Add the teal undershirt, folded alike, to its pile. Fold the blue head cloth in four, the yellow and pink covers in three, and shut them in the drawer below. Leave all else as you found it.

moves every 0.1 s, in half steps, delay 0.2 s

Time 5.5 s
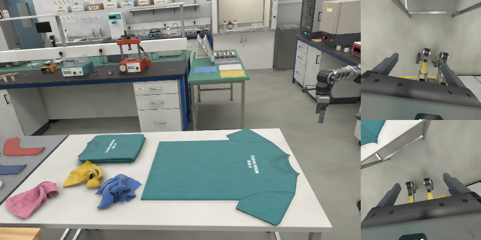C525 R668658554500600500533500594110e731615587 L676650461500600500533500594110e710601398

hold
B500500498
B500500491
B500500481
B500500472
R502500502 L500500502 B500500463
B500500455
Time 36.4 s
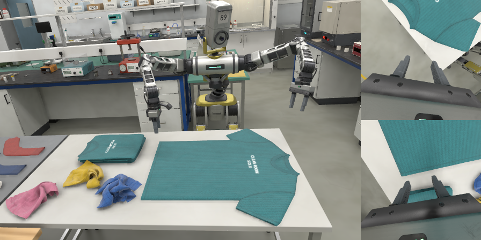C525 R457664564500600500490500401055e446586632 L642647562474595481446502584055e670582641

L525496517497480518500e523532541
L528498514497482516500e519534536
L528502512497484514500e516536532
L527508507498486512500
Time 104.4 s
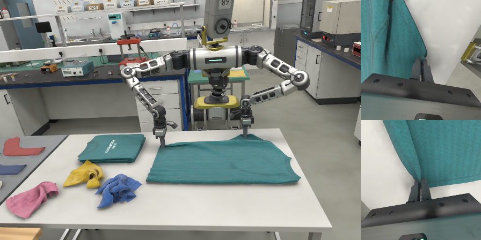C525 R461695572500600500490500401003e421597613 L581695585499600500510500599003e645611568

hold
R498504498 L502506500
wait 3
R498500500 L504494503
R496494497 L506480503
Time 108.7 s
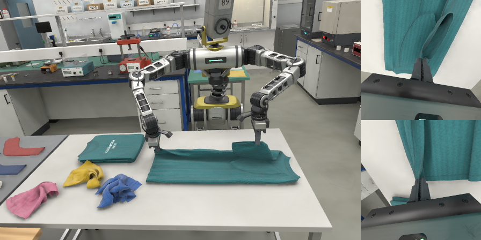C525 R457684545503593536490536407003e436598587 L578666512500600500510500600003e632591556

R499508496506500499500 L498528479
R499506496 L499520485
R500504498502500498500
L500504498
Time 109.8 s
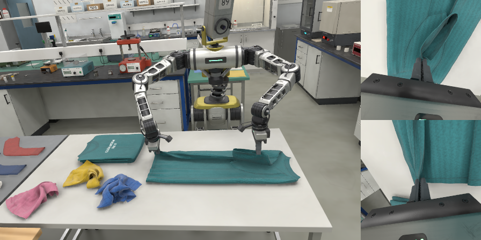C525 R457686543504591541491541409003e440601583 L578674506500600500510500600003e626596554

R499504494506500499500 L496520477
R500506492506500499500 L497526471
R500508490506500499500 L497528471
R500508492508498500500 L497528471
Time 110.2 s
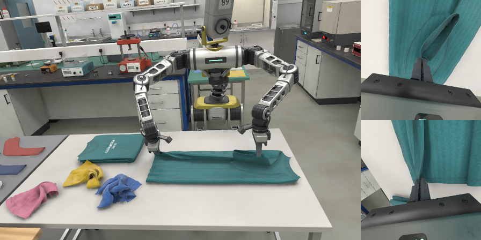C525 R457686543504590543491543410003e442602581 L577676503500600500510500600003e623598553

R500510492 L499532473
R500512492506500501500 L499532473500500502500
R499512494 L498530477
R499512496504500499500 L500526482
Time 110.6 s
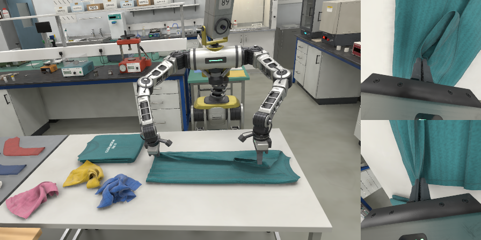C525 R457688540504588547492547412003e449606577 L577684496500600500510500600003e613605552

R498508498 L501520486
R500506498502500500500 L500514490
L499508496
hold
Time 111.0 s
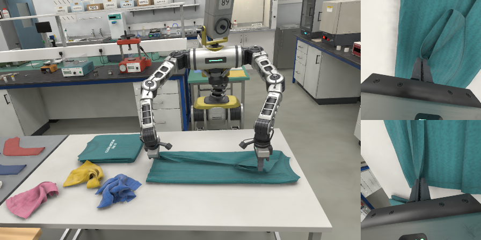C525 R456690539505587549492550414003e452608576 L577688493499600500510500600003e608608553

hold
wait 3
R500500500500500500528 L500500500500500500528
hold
hold
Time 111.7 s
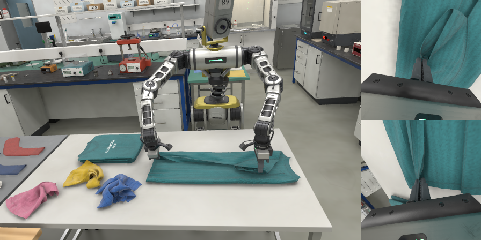C525 R456691539505587550491550414003e453609575 L576689492500600500510500600003e606608553

L500500500
hold
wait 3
R498484487496500499500 L501482496
R497466475492500500500 L500462492
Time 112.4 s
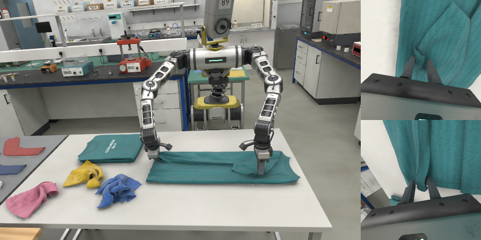C525 R456691539505587550491550414031e453609575 L577689492500600500510500600031e606608553

R498446469487500502500e477456502 L500440492498500498500e518460493
R499432471484500501504e464444509 L501426496500500498503e524450492
R501422482482500500500e451438523 L504418503
R506420491482500500503 L505418507500500500503
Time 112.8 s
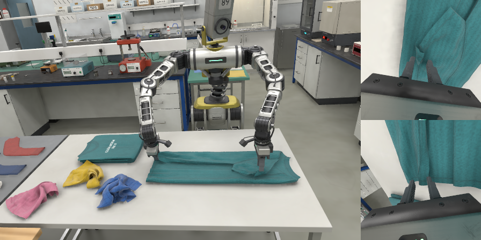C525 R456684535504589545491545411031e450604575 L576682491500600500510500599031e608604552

R511420494482500500500 L508418512
R517418495483500503504 L509418516500500500504
R522418494483500503500 L512420523
R525418495484500501503e479454522 L513422527502500500503e542452512
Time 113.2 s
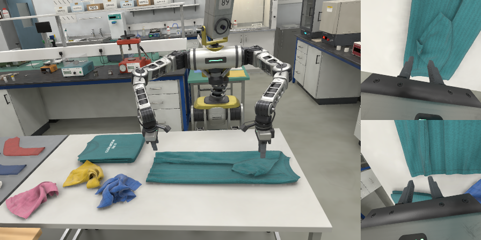C525 R457667532503595532491532406037e440592581 L578664492501600499510500599037e616593551

R529418496484500501500 L516420532
R534418494484500501503 L517420536500500500503
R538416495482500500500 L520422545
R542416496482500500500 L521424549
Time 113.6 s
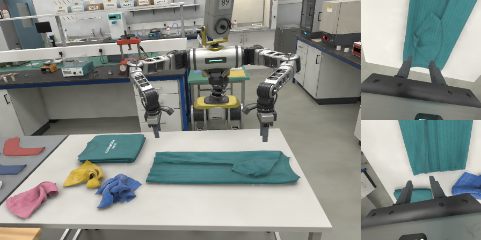C525 R463650531502598519491519402044e435582586 L580647498500600500510500599044e626584553

R539422497485500503500e500462508 L521432549
R537432497487500502503e506466501 L520440545502500500503
R531450498490500500500e506476499 L515456536
R521466498494500501500 L512470525
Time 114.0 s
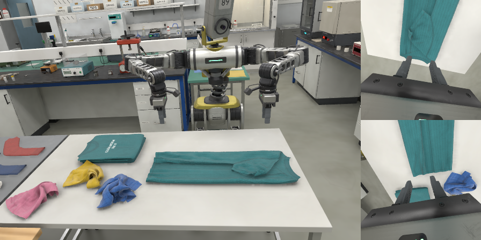C525 R472630530500600505490505401050e434573589 L585629509500600499510501599050e638575560

R511482498 L506484513
hold
hold
hold
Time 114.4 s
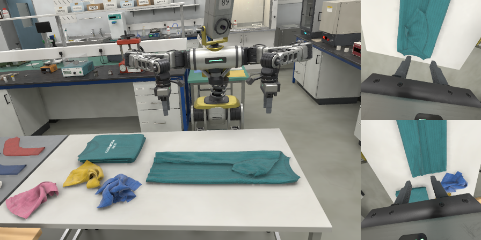C525 R476623530500600501490501400050e435571589 L587623513500600500510500599050e641573562

B499500500
R500500502498500500500 B493500500
R500500502 B481500500
B466500500
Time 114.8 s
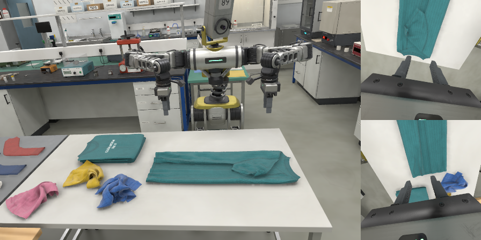C525 R476624530500600501490501400050e435571590 L588624514500600500510500599050e641573563

R501496504500500500500 B453500500
B445500500
B440500500
B438500500
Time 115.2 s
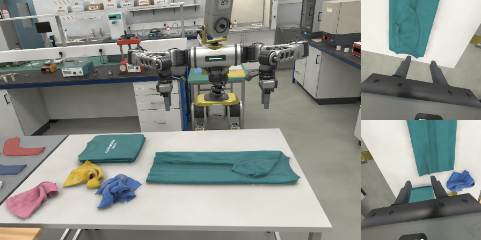C525 R478623545500600500490500400050e436571602 L589624529500600500510500599050e642573575

B440500500
B445500500
B454500500
B465500500
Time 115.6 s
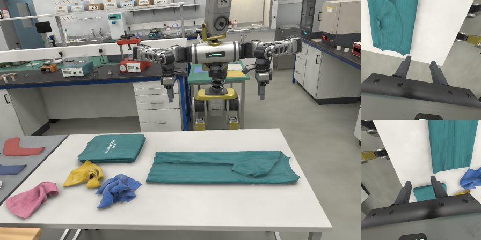C525 R480623572500600500490500400050e439571628 L592623556500600500510500599050e645573601

B478500500
B492500501
B500500504
B502500510
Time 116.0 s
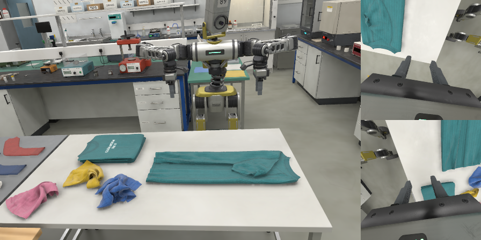C525 R482623586500600500490500400050e441571644 L593623569500600500510500599050e647573617

B501500517
B500500525
R502500500 B499500531
B499500537
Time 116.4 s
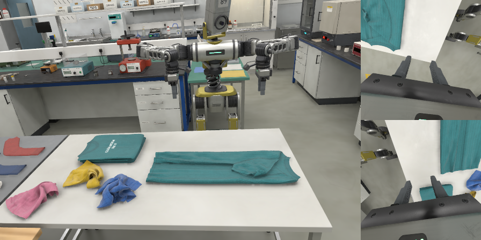C525 R487623581500600500495500400050e443571638 L599623570500600500505500600050e650573621

L502500500 B499500543
B500500550
B500500556
R502500498 B500500560
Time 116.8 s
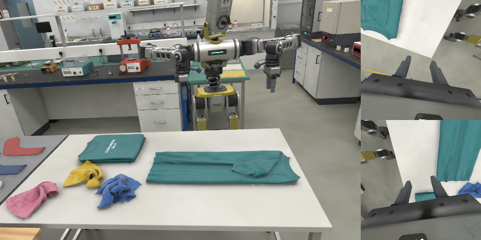C525 R500624575500600500506500400050e449571629 L613623576500600500495500600050e657573630

L502500502 B500500565
B500500569
B500500573
B500500577
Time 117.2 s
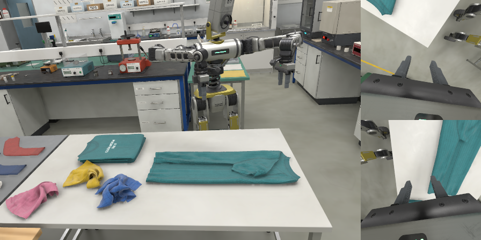C525 R524624567500600500524500403050e463571611 L634623590500600500476500597050e667573650

B500500580
L500500500500498500500 B500500582
B500500583
B500500584
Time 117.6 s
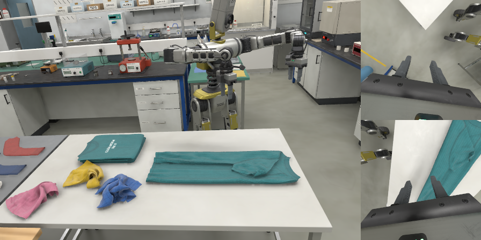C525 R555624564500600500546501411050e485571593 L657623611500600500454500589050e675573677

B500500585
B500500586
B500500585
B500500583
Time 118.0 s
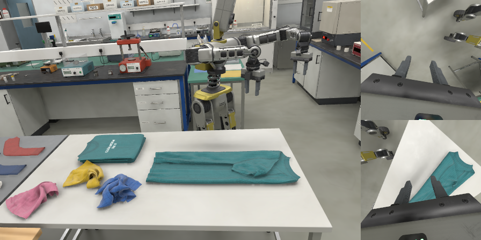C525 R593624570500600500569501428050e521571577 L677623644500600500430500572050e675573716

R500500500 L500500500 B500500582
B500500580
B500500577
B500500573
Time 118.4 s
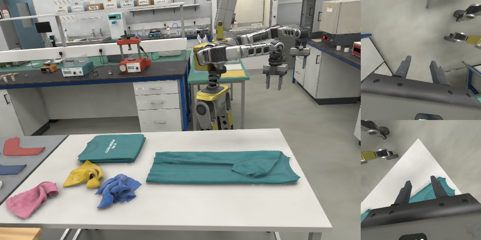C525 R619624581499600500583501445050e544571573 L686623672500600500416500555050e669573739

B500500570
B500500566
B500500561
B500500555
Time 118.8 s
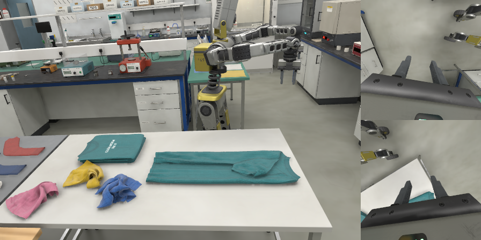C525 R643624598499600500593501464050e572571574 L688624702500600500406500535050e657573763

B500500550
R498500498 L500500498 B500500544
B500500538
B500500532
